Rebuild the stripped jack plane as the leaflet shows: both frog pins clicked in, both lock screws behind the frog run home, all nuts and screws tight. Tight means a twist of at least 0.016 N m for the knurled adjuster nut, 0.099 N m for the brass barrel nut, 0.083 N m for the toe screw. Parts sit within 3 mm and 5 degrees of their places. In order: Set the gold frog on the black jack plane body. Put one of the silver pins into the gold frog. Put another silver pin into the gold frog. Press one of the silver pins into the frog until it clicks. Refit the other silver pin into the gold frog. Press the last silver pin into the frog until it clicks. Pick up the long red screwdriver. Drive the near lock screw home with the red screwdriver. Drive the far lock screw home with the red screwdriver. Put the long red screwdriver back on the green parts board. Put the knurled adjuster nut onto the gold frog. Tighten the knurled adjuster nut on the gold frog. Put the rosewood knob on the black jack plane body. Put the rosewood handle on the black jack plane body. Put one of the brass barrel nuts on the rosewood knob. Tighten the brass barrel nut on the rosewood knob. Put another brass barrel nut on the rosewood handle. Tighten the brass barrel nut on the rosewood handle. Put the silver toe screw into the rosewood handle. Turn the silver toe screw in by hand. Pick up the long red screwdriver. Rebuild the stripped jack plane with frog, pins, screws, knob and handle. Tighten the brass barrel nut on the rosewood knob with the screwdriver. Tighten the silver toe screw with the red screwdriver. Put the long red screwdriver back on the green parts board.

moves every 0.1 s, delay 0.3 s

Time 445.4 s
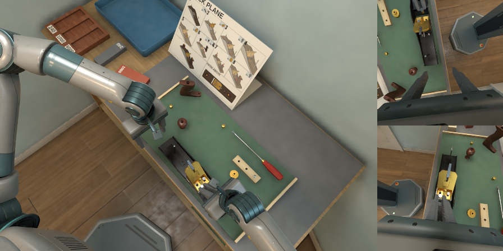C567 R513735293464587535574504567011e574665194 L469715332500600500423500436080e389628354

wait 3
R496503502
R494507504
R491512507501501500500
R490514509
R491513507
R494510504
R497506501
hold
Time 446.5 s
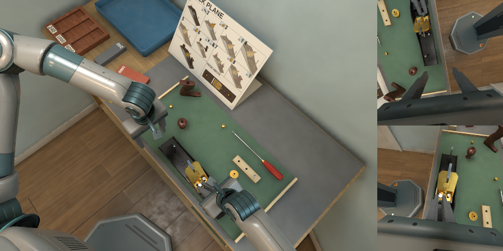C567 R511739295464587535575504566011e574666197 L469715332500600500423500436080e389628354

R499501499
R499501499500500499510
R499501500499500499504
hold
hold
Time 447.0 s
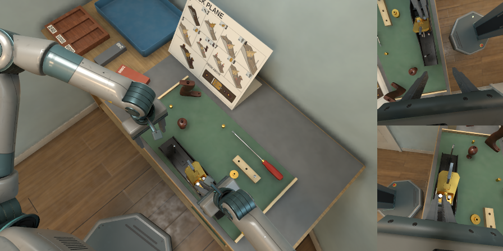C567 R510742296464586536575503566011e575667199 L469715332500600500423500436080e389628354

R498499499500500500500
hold
hold
hold
R500496499
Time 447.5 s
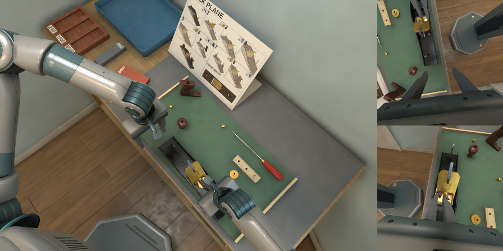C567 R510742296465587535575503566015e574667200 L469715332500600500423500436080e389628354

R501493498
R504487495499500499500
R506483493497501497508
R507484493491501490500e494474517
R506486494484502483518e489460540
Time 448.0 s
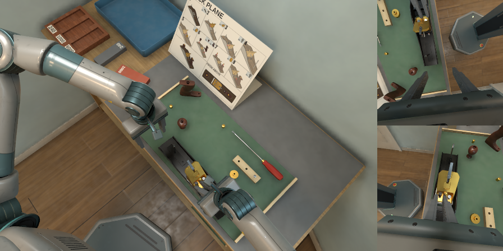C567 R510741296465587535575504566015e574667199 L469715332500600500423500436080e389628354

R509490500480502479500e482453560
R512493506478502478518
R514499512479501480500
R513505514480501482500
R508513511482500484500
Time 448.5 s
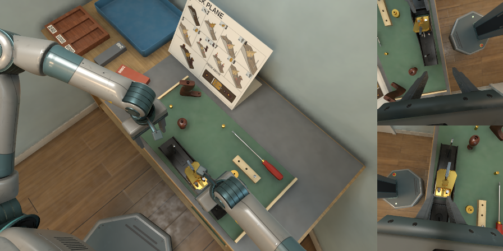C567 R514736294482596520577501564055e572656207 L469715332500600500423500436080e388628354

R503519506485500487500
R499520503490500491500
R498517501
R498512500
R499508499
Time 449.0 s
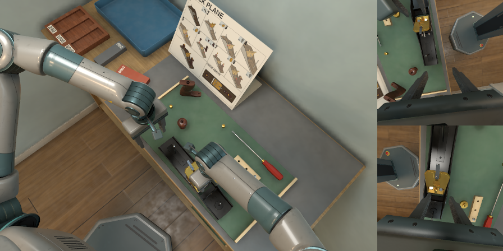C567 R518740298505600494577500563058e561646234 L469715332500600500423500436080e389628354

hold
hold
hold
R499499500
hold
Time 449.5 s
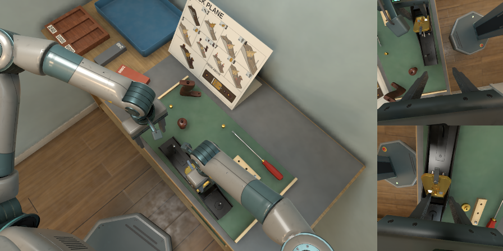C567 R518745299507599491578500563058e559648240 L469715332500600500423500436080e388628354

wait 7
R498500499
R498500500e498498503
R497500501
hold
hold
R498499500
R498499500
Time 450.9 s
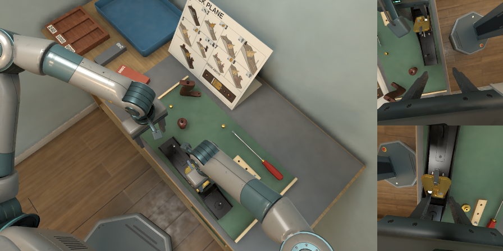C567 R517745299507599491578500563058e559648241 L469715332500600500423500436080e388628354

R498499501
hold
hold
hold
hold
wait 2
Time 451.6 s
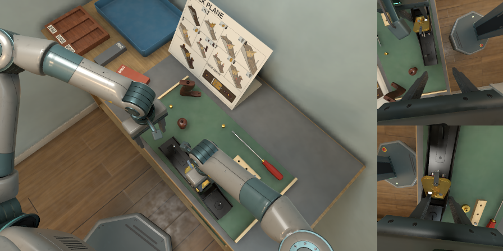C567 R517745299507599491577500563059e559647241 L469715332500600500423500436080e389628354

hold
hold
hold
hold
hold
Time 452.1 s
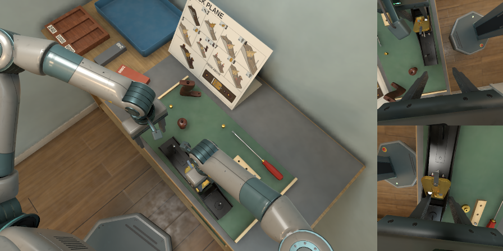C567 R517745299507599491577500563058e559647241 L469715332500600500423500436080e389628354

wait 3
R500499499
R501499498
R501499496
R502498495502500501500
R503497495504500503500
R503492495506500505500
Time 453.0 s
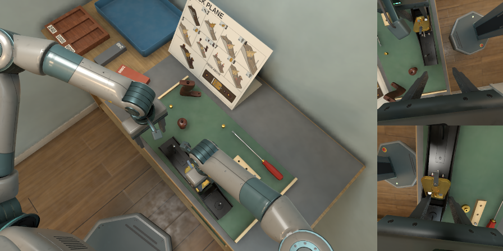C567 R517745300507599491577500563058e559647241 L469715332500600500423500436080e388628354

R502486496507500506500
R500478497506500505500
R498475497504500503463
R492480495
R487489493
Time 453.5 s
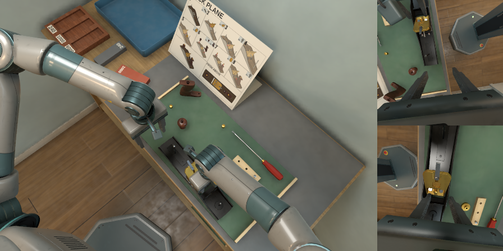C567 R518743298503600497577500563058e562648234 L469715332500600500423500436080e388628354

R487500494
R490507498
R494509501
R497507501
hold
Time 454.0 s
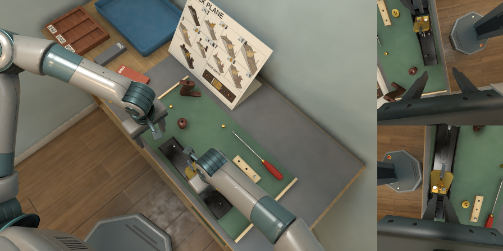C567 R515737296500600501577499563021e563646229 L469715332500600500423500436080e388628354

R499501500
hold
hold
hold
hold
R499499499
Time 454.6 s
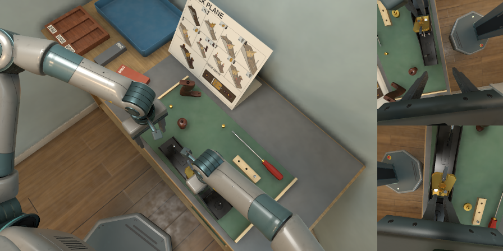C567 R514739296500600500577500563021e563647231 L469715332500600500423500436080e389628354

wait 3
R496499503e497498506
R493500506e495497510
R491501508
R492502506
hold
R497500501
hold
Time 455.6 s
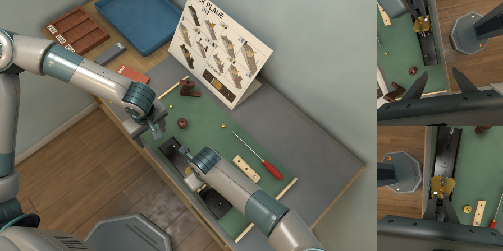C567 R512740298500600500577500563021e561646234 L469715332500600500423500436080e388628354

R499499500
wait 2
R499500499
R499502499
R500504499
R501504499
R501504499
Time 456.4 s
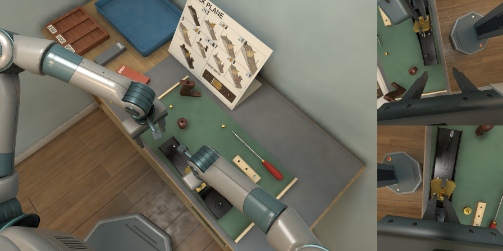C567 R511740299500600500577500563021e561646235 L469715332500600500423500436080e388628354

R501503499
R501504499
R501506499
R500507499
R500509499
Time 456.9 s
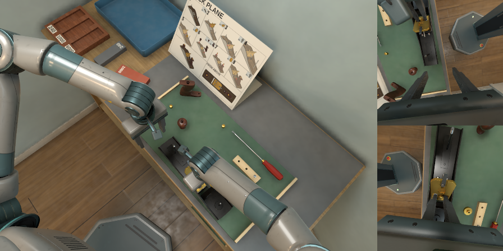C567 R512742299500600500577500563022e561647235 L469715332500600500423500436080e388628354

R500510499
R499509499
R499510500
hold
hold
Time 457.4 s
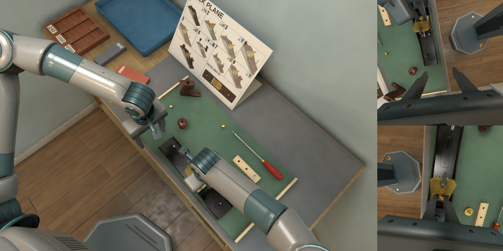C567 R512743298500600500577500563022e562648235 L469715332500600500423500436080e389628354

hold
R499503501
R499498501
R499497501
hold
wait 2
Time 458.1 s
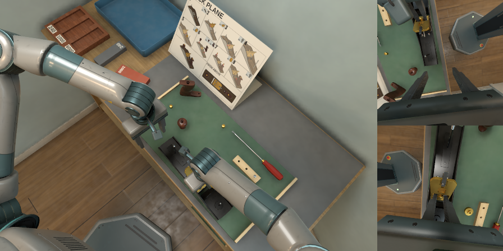C567 R512743299500600500577500563022e562649235 L469715332500600500423500436080e389628354

hold
hold
R499496499
R499493499
R498493499
hold
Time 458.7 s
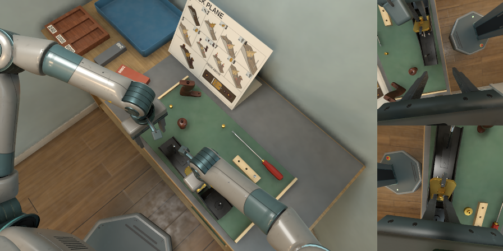C567 R512743299500600500577500563021e562648235 L469714332500600500423500436080e388628354

hold
hold
hold
hold
hold
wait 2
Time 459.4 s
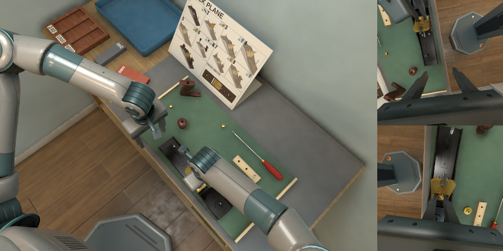C567 R512741299500600500577500563021e562647235 L469715332500600500423500436080e388628354

R499501500
R499503499
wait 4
R499500500
R499502500
R499504500
R499504499
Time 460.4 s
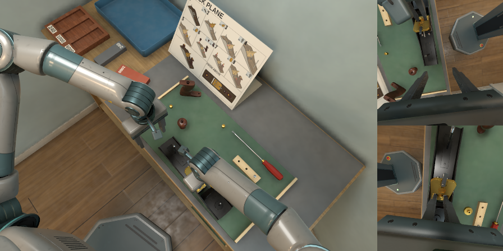C567 R512742299500600500577500563021e562648235 L469715332500600500423500436080e388628354

R499504499
R499504499
R499505499
hold
hold
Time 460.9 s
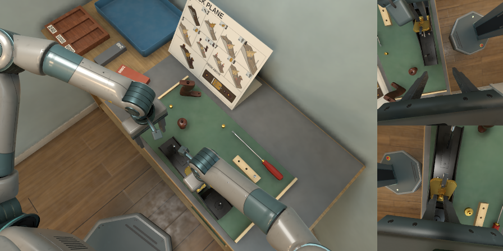C567 R512743299500600500577500563021e562649235 L469715332500600500423500436080e388628354

R500499500
hold
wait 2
R499500499
hold
R499495499 L495499502
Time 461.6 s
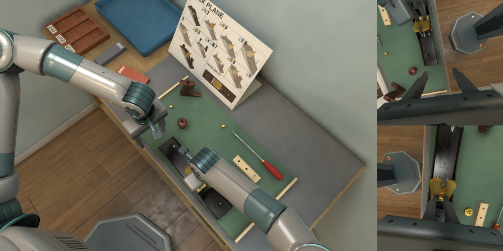C567 R512743299500600500577500563021e562649235 L469715332500600500423500436080e389628354

R499485499 L487499508
R499469499 L475499516
R500451499 L460499525
R504441501500502500500e494473486 L449499533e446510511
R512443503499509500500e494474485 L443499537e440512510
R520454506499521500504e495479486 L442500539e439514507
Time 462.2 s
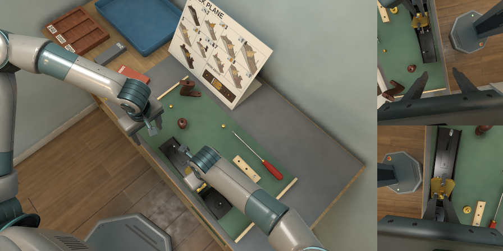C567 R512738299500600500577500563021e562647234 L464715336500600500423500436080e385629355

R526471507499536500500e496486489 L442500538e439517505
R530486508500548500504e497490492 L443500539e440519502
R533497508500555500500e499494494 L443499538e442520499
R537503509500558500500e499496496 L442499538e444521497
R539507509500559500500 L442499538e446521495
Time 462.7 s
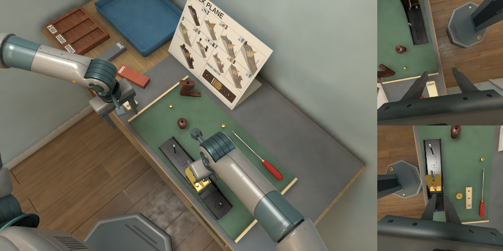C567 R519719301500600500591500540029e560637228 L441715351501600500423500436080e360634358

R541509510500559499505 L442499538e449522493
R541510510500558499500 L442500538e453524492
R542511510500558499500 L442500538e456523490
R542510510500558499500e505514505 L443500539e459523489
R542510510500559499505e506516507 L443498539e463521488
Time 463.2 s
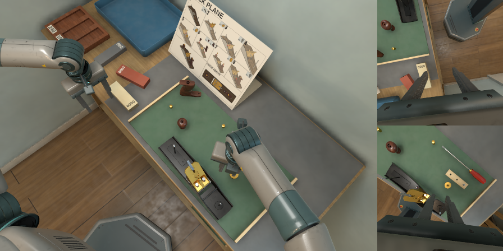C567 R534721305499600500591501459034e559635225 L417714367501600499423500436080e335642357

R542511510500559499500e508521507 L443499538e467521489
R542511510500559499503e506519509 L444499537e471520489
R542511510500558499500 L449499534e477517491
R541511510500558499503e503516512 L456499529
R542510510500558499500e502516513 L468499521
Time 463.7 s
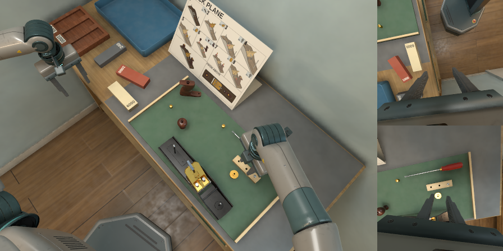C567 R552725310499600499530500404042e561639227 L393715384501600499423500436080e316652351

R540511510500557499500e504522513 L479499513
R536511508500552499500e503519513 L490498506
R528513506500542499500
R518514503500526499500
R509513501
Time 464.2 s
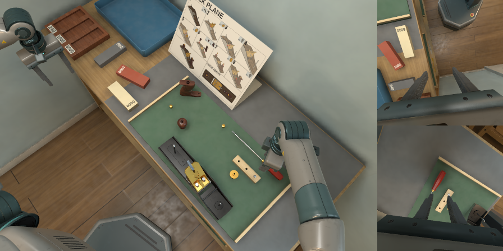C567 R569730315499600499449499414045e563646231 L378715394501600499423500436080e308659348

R504509500
hold
hold
hold
hold
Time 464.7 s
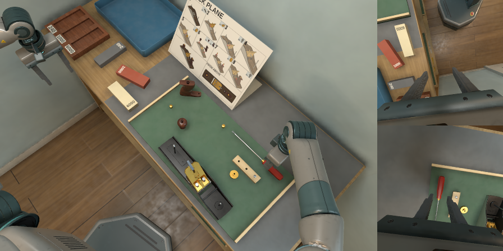C567 R575735316500600499425499433045e563651234 L378715395500600500423500436080e307659348

hold
R500499498
L502499498
R501499497
hold
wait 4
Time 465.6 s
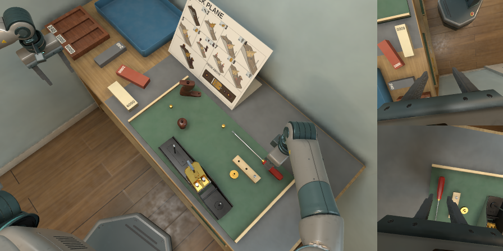C567 R575735316500600499426499433045e564651233 L378715395500600500423500436080e308658348

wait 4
R500515500501501500500
R501530501
R501541500501501500500
R501540500
R500528500
hold
hold
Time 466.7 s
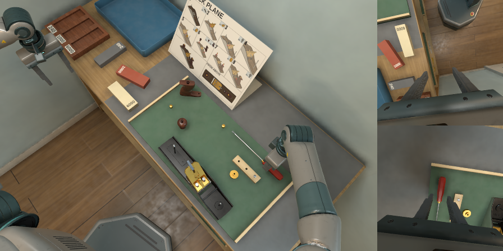C567 R576743316500600500425500434045e564655234 L378715394500600500423500436080e308658348

hold
hold
R500499498500500500460
R500499498500500500460
R500499498500500500460
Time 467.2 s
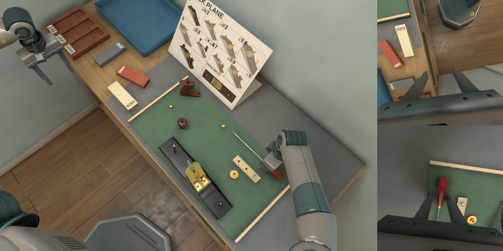C567 R576750317500600500425500434045e565658235 L378715394500600500423500436080e308658348

R500499499501500500477
hold
hold
R500499499500500500500
hold
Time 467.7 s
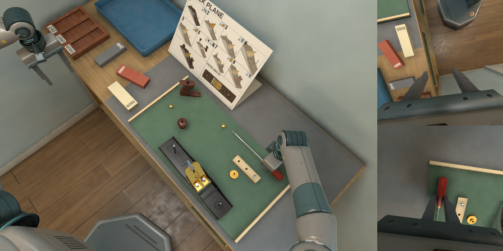C567 R576750317500600500425500434023e565658235 L378715395500600500423500436080e308658348

hold
R499488499
R497476500500498500500
R489461503501489500500
R478452507502478500500
R466449512503466500500
R458451515504457500500e490478505
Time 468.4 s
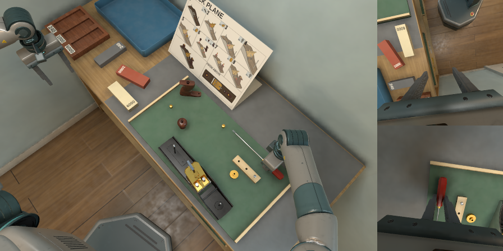C567 R576749317500600501425500434023e565657234 L378715395500600500423500436080e308658348

R452455517504452500500e489481509
R450457518505450500500
R447463519505450499500 L500498499
R444468520506449499500
R441477521506449498500
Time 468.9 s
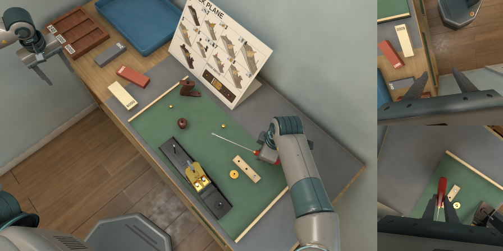C567 R562728322499600505464504407023e562648234 L378715394500600500423500436080e308659348

R438483522506449498500
R437489523506450498500
R436492523506450498500 L502499498499500499497
R436494523507451497500e484503530 L513497495495500497500
R436495522508451497500e483503531 L527495491490500493495
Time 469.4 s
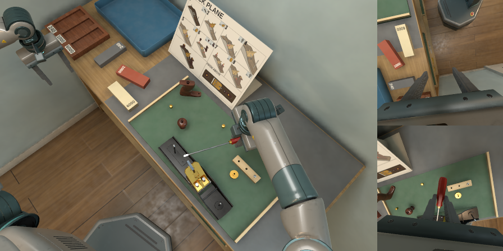C567 R539716331496599510536511407023e558644240 L378715395500600500423500436080e308658348

R437494523508451496500 L547492486482501487500
R437494522508451496500 L563490482475501482494
R436494523508451496500 L573488480471501479500
R436495523509451496500 L577487480470500477495e546504526
R436494523510452495500 L578485480470500476500e546507524
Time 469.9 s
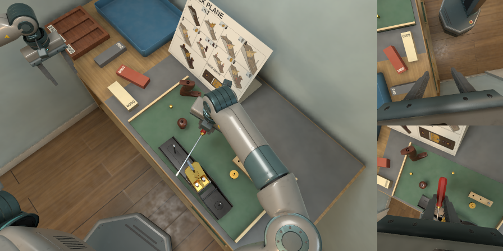C567 R512713341491598515588515455023e551645252 L385714393507599490423499436072e312657350

R437494522510452495500 L578483480471499475494
R441494520509456495500 L578481480471499475500
R448494518508461495500 L577481481471498474495
R460496513507470496500 L577481482471498474500
R473497508505479498500 L575482481472497474500e541536518
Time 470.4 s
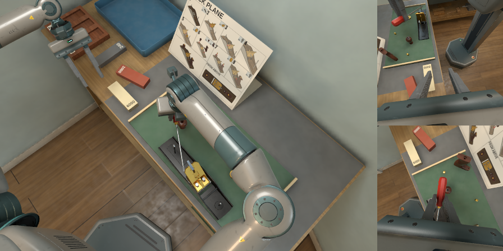C567 R486712351486597519596509525023e541648266 L416709385535580451421496438055e330658360

R485497503 L569488475477498479500e535531513
R494498500502495500500 L561495469484498485500e525525508
L550504462491498491500e517519506
L541509458496499495497e511511503
L531511462498499498500
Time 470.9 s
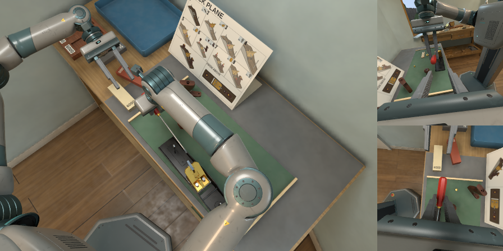C567 R470710357483596521578500562023e533650275 L447702378557539428422499438050e346670368

L524510468
L516508478
L510505485
L505502492
L502500495501500500460
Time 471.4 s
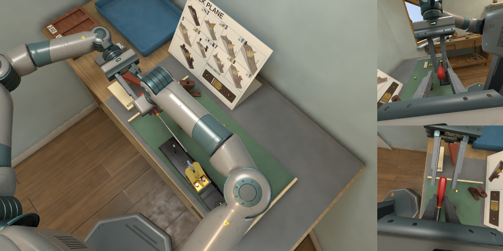C567 R469710357483596522577500564023e533650275 L464705363561528426423500437047e351675369

L501499497501500500460
L500498498500500500460
L500498499500500500477
hold
hold
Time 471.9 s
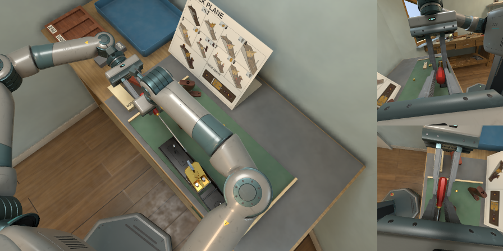C567 R469710357483596522577500563023e533650275 L467707360561528426423500437023e351675370

R500499498500500500523
hold
hold
hold
R501493497500500500505
R503484495
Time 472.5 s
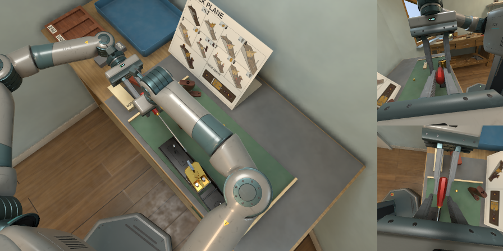C567 R469710357483596521577500563046e533650275 L467707360561528426423500437024e352675370

R509473488500500500513
R516466477499500499500e510481482
R525472464497500498508e517481475 L501503498
R532488454495500496500 L501511498
R537505448493500495508 L501521498
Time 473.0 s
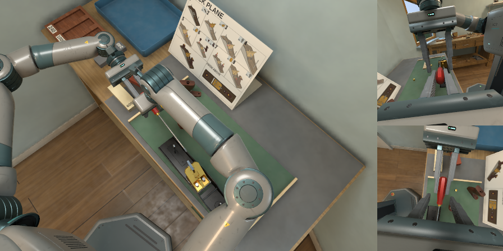C567 R470706356483596521578500563064e533648274 L467707360561528426423500437024e352675370

R538514446492500495500 L501530499
R539516445492500495508 L501535498e507517502
R539517444492500494500 L502536497e508518502
R539517443492500494509 L503534495e507515501
R539518443492500494500 L504530493
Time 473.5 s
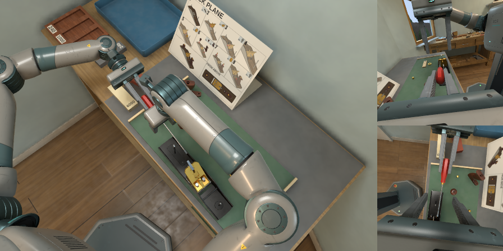C567 R483702339488598515578500563080e543643261 L467713360561528426423500437024e352678370

R537522446492499494507 L505525492
R534530450493499494500 L506521491
R527540460494500496500e519518479 L505516492
R518551474e515525489 L504511494
R509558486498500499500e511529499 L503506496
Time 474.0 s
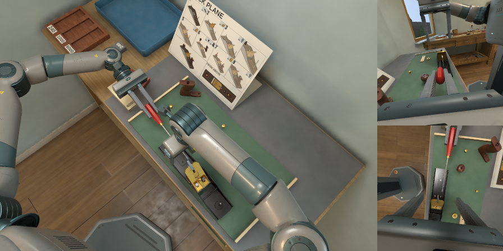C567 R499710316496600505577500563104e555645246 L468727358561528426423500437024e354685371

R504560494
R501553497
R499542498
R499530498
R499519499
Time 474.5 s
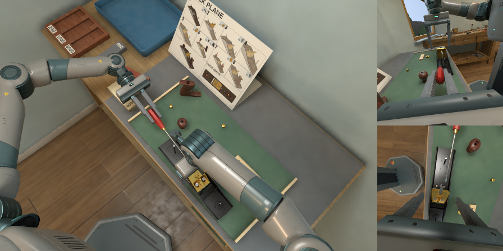C567 R506731306500600500577500563104e561654241 L470732356561528426423500437024e356687371

R500511499
hold
hold
hold
R500499499500500500460
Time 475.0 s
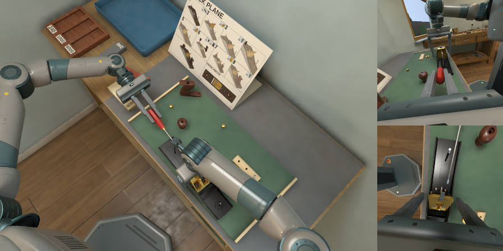C567 R506744306500600500577500564104e562662243 L470732356561528426423500437024e356687371

R500499499500500500460
R500499499500500500460
R500499499500500500490
R500499499500500500490
R500499499500500500490
